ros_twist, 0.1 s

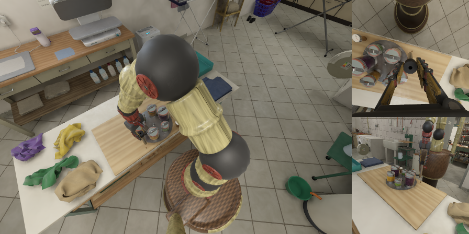R 440 115 237, 0 1 -100, -33 94 1, 38. Camera 31 153 1007, 42 -31 -85, -59 -80 0

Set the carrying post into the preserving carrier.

twist: {linear: {x: 0.065, y: -0.070, z: 0.152}, angular: {x: -0.02, y: 0.02, z: 0.47}}
gripper: {position: 0.027}
